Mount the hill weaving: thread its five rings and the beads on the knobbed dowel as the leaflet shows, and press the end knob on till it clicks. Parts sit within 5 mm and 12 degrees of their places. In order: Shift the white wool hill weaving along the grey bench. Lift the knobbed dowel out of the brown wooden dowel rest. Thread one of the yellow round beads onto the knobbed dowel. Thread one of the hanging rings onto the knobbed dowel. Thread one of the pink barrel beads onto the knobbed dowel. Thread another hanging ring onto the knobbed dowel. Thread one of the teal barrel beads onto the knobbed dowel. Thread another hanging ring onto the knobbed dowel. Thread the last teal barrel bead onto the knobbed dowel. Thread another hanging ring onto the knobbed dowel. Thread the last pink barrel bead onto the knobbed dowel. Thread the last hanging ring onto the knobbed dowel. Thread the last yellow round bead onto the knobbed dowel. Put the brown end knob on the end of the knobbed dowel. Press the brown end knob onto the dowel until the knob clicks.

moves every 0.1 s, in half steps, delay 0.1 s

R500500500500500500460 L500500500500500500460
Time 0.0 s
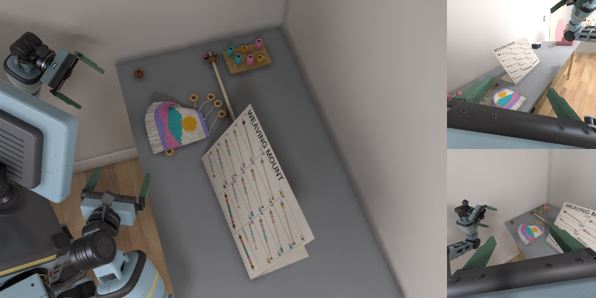C564 R447763364514535593599496487110e478799277 L412793439585522452447539425110e340854459

R504508507500502500460 L500500500491498505460
R506522517502504499460 L500500500478494514460
R513544534504508500460 L500500500462490522460
R519566551504512500469 L500500500446486530460
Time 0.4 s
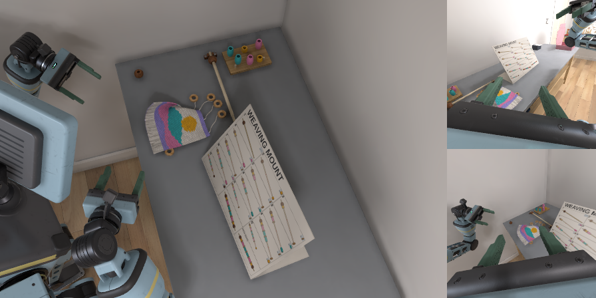C564 R449768368517534593599496483057e479803278 L412793439585522452448520417061e339854460

R519580560502512499500 L500500500438484536467
R516586563502510499500 L500500500436484537500e493496504
R512586563500504500500 L501500502436482537500
R511590562496500500500 L501500502434482538500
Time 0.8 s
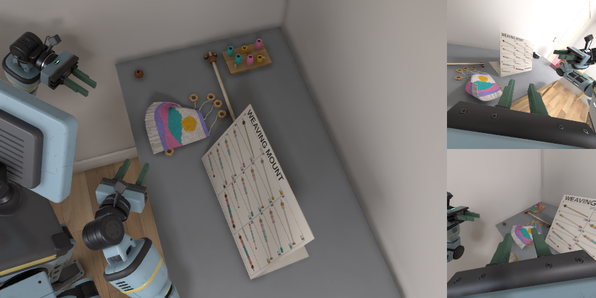C564 R452786381523533592597496477040e478816284 L412793439585522452461465415028e336853461

R509590563492498497500 L500500500444486531500
R509590563488494499500 L500500500458490523500
R510590560485490501500 L503506501474490515500
R509592558482488500500e490526521 L506516504491490509500
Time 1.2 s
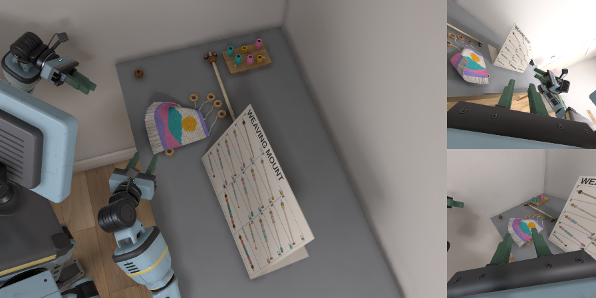C564 R454807395519541589598494482040e475827290 L412794439585522452478432430028e334852462

R511594557479486499500 L514532506505488509500e495510494
R516594557479484502500 L525550510510482511500
R519592555478482505500 L533566512512476514500
R523590554478480505500 L537576515512472519500
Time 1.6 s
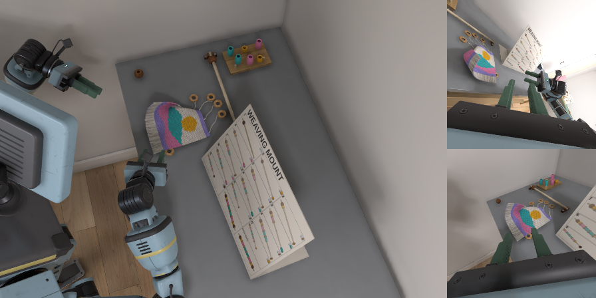C564 R457828408508555583600493495040e473831296 L417804442588532465494435424028e331854460

R524590553478480505500 L538580517513470521500
R528586551479480506500 L538580517514470520500
R526570543483482506500 L538578517514468520500e506512490
R517546529489488505500 L535578516514468518500e516514487
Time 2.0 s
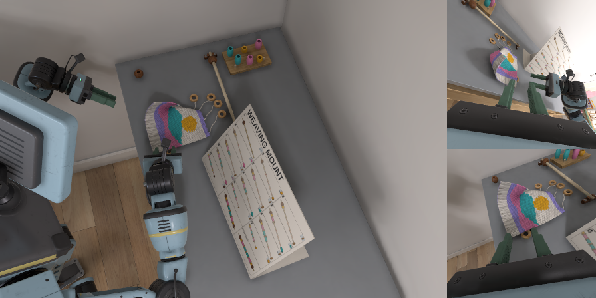C564 R463846419493567574599498511040e471832305 L426822445588547490522444420028e330856458

R509524513493494504500 L534578514514470518500e521514487
R504508504 L535578516514470520500e529514486
R503500501500500500500 L532572515514472518500
L530568514511474517500
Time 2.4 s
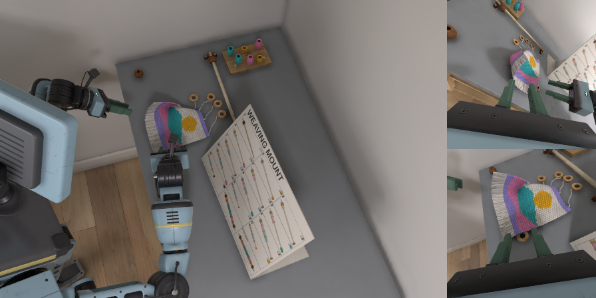C564 R464850421490570571599500514040e471832307 L433836448581557512543455422028e334859456

L522552512509478513500
L513532507506486508500
L506516504503494505500
L503506501501498502500
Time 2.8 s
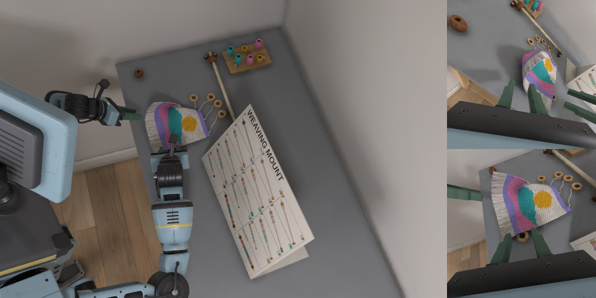C564 R464850421490570571599500514040e471832307 L437846451573563526557463427028e339861453

hold
hold
hold
Re507486496
Re514468493
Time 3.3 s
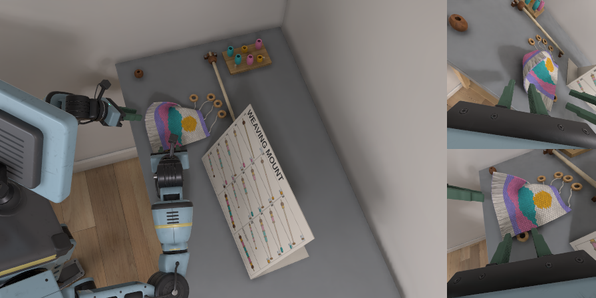C564 R464850421490569571599500514040e471831307 L438847451573563526558463427028e340861453

R500498500e518458491
Re516456492
Re514458493
hold
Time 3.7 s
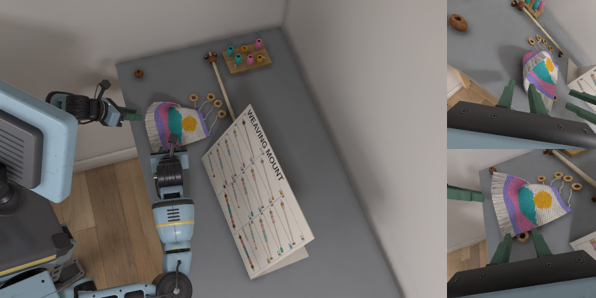C564 R464850421490569571599500514040e475822305 L438846451573563526558463427028e340861453

hold
hold
hold
R498504501503496501500 L504502500
R499510503508494503500e500508491 L512506501
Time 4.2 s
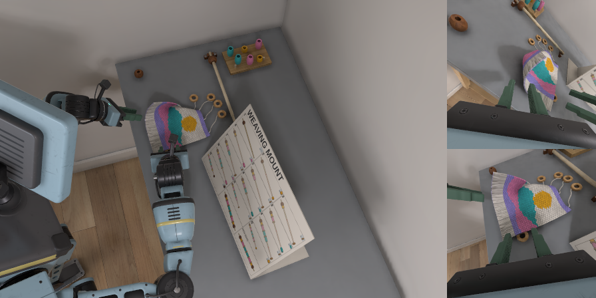C564 R464850421490569571599500514040e475822305 L438847451573563526558463427028e340861453

R499518503515488503500 L521510501
R499524503521482505500 L525514501
R500528504522482504500 L528516502
R497526508520484503500 L526518507
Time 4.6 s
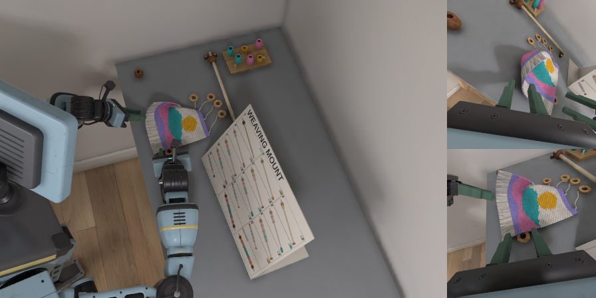C564 R464853422481561577597501523040e474826302 L442848451573563526558463427028e342862452

R496520513513490503500 L522518507
R495514516505496502500 L519516506
R495510512 L513512504
R496506506 L508506503
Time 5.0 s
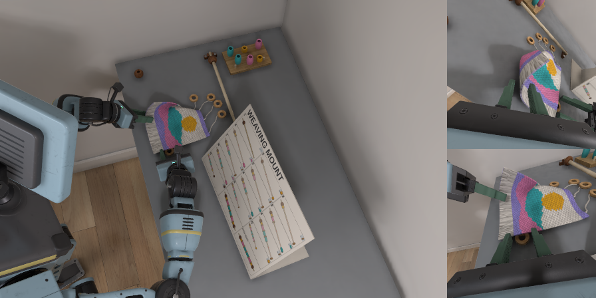C564 R463858425474553581595500531040e471833303 L447853452573563526558463427028e345863450

R499502503500500500500 L503502501
hold
hold
hold
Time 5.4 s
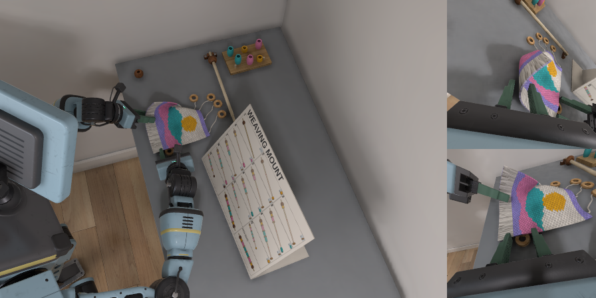C564 R463859425474553581595500531040e471833304 L448853453573563526558463427028e345863450

R500500500500500500490 L500500500500500500472
R500500500500500500490
R500500500500500500490
R500502500500500500490
R500502500500500500490
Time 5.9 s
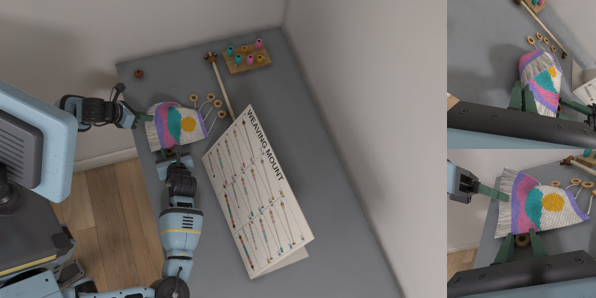C564 R463859425474553581595500531031e471833304 L448853453573563526558463427003e345863450

R500502500500500500490
hold
hold
R501500497 L499496503496496500500
R503500492 L500488504487494497500
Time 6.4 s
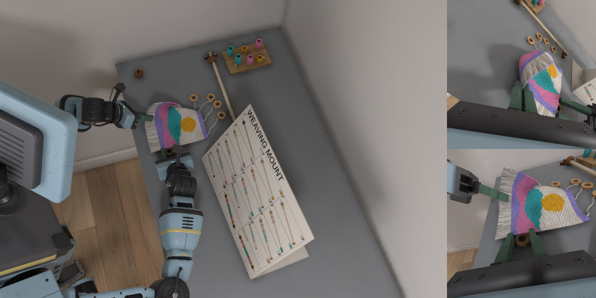C564 R463859425474553581595500531031e471833303 L448853453573563526558462428003e345863450

R503498485 L501478506478490496500
R504496482 L500470509472486494500
R505496484 L503466510467484492500
R504498489 L503466510465484493500
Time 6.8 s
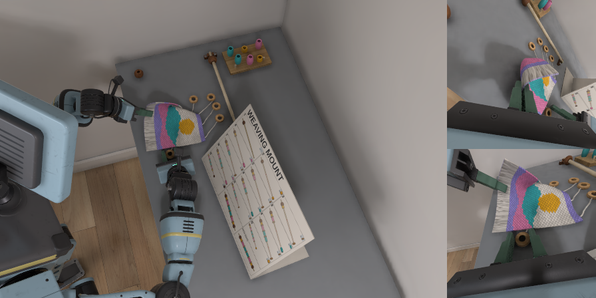C564 R464858421474553581595500531031e472833300 L448847454574564520562446443003e349863449

L504466507465484493500
L505466506467484492500
L506468504466484490500
L508468503466484490500
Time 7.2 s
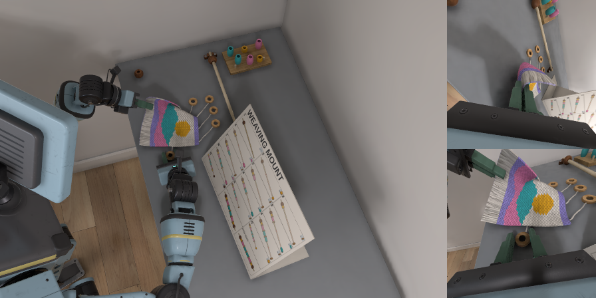C564 R464858421474553581595500531031e472833299 L449840456575565512564432463003e354862448

L508468503467484492500
L508468503467484492500e522488500
L508468503467484492500e513484512
L506470504468484494500e514488506
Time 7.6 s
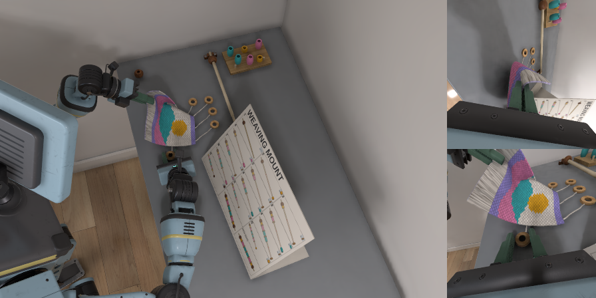C564 R464858421474553581595500531031e472833299 L451832456579562504562422493003e361860447

L506478504475488495500
L505486502484494495500
L501494502492496497500
L500498500497498499500
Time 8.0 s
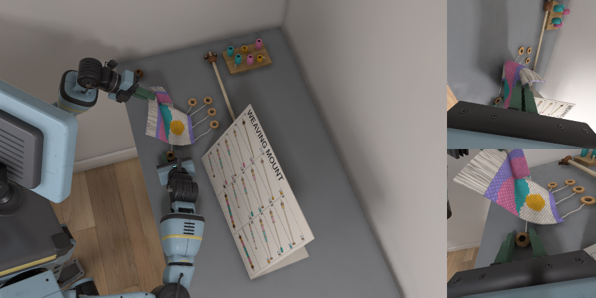C564 R464858421474553581595500531031e472833299 L452829457580560500559420507003e363859446

hold
hold
hold
hold
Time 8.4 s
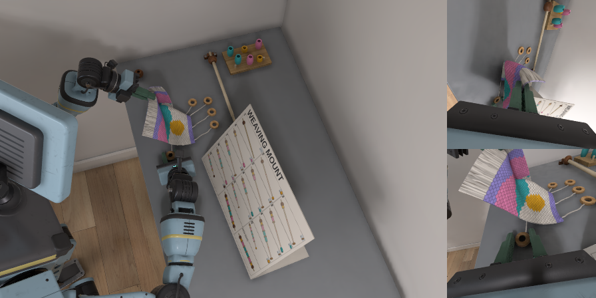C564 R464858421474553581595500531031e472833299 L452829457580560500559420507003e363859446

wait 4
R502500499500500500510
R502500499500500500509
R500500500
hold
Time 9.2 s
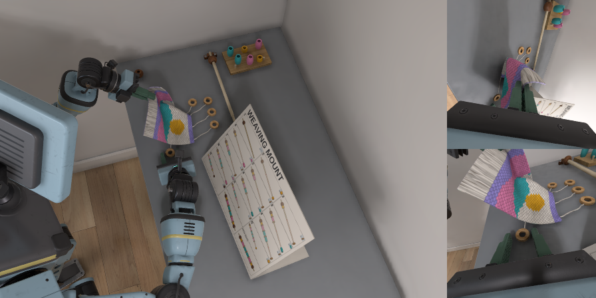C564 R464858421474553581595500531040e472833299 L452829457580560500559420507003e363859446

R499496498 L501492502
R503490492 L505478506498502501500
R507480483500502500500 L511462512496504502500e522466525
R509468473500504500500 L518442518494504501500e521444541
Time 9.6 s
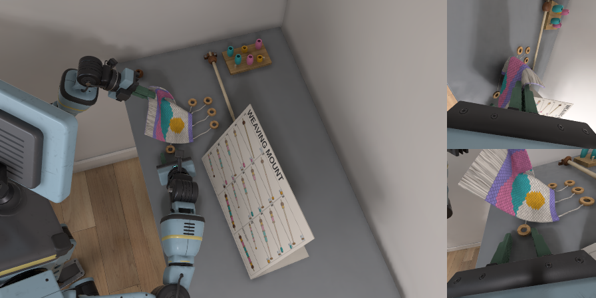C564 R464856420474553581595500531040e473832297 L452826458580560499560420507003e366855449

R510462466497510499500 L521430519494504501500e530434541
R512462462496518500500 L522426520494506501500e540434529
R512468462495526503500 L524432521494506501500e542436517
R512470462492534502500 L533434521496506500500
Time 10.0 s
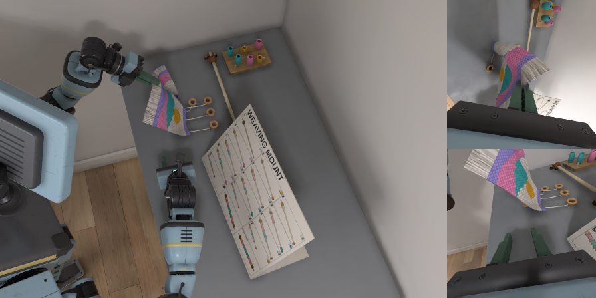C564 R467849412483555582598501520040e475826289 L457811462579561493561421507003e374840456

R511474463492536502500 L539446520496504500500
R511476463492536502500 L548454519496504500500
R512474462492538502500 L554458518496504502500
R512476462492538502500 L556462518496504502500
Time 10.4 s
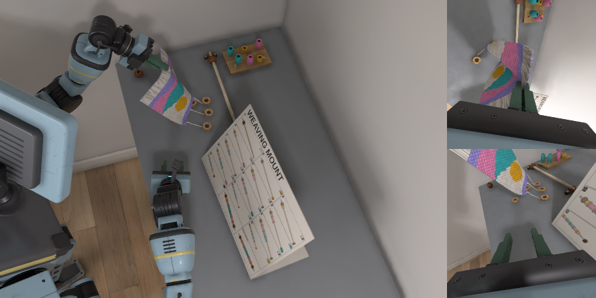C564 R469843404504559580600502493040e476823283 L466799466578561487562422507003e382826457

R511476463492538502500 L557462520496504500500
R511476461490538503500 L557462520496504500500
R511476459490536503500 L549468518496502500500
R511474459492536502500 L538476512496502502500
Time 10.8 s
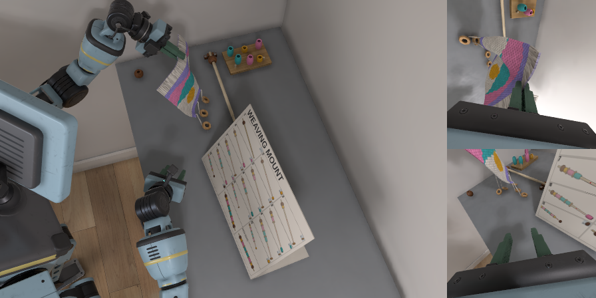C564 R472837395526565572593502465040e477820283 L479790470577562482564423507003e389811455

R510474461492536502500e507476510 L524484508
R507478465492534502500e507474514
R507482470494528501500 L502500504
R505488479496520502500
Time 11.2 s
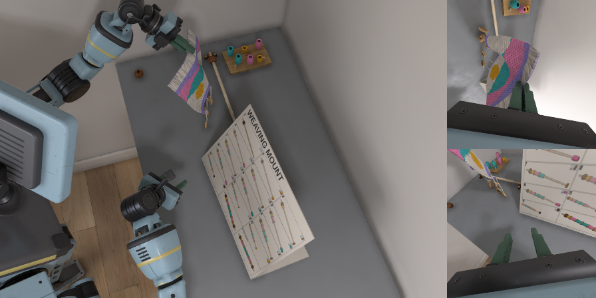C564 R474832387541568561582501443040e478816284 L483788472576562480564424507003e391805454

R501494488496512502500 L500500500
hold
hold
R502500499
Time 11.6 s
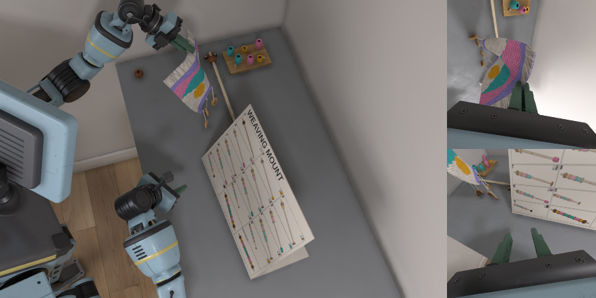C564 R474830384546570555576500435040e478815286 L483788472576562481564423507003e391806454

hold
R500500500
hold
hold
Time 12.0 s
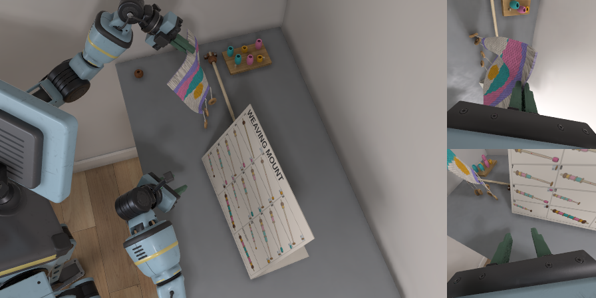C564 R474830384546570555576500435040e478815286 L483788472576562481564423507003e391806454

hold
hold
hold
hold
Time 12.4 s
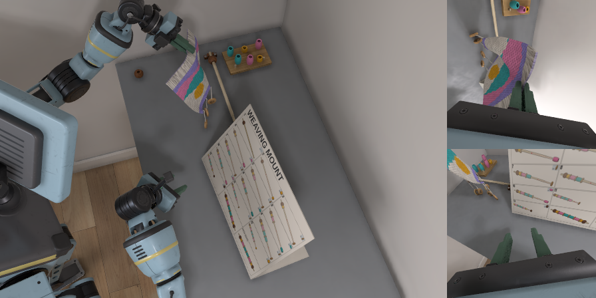C564 R474830384546570555576500435040e478815286 L483788472576562481564423507003e391806454

hold
hold
hold
hold
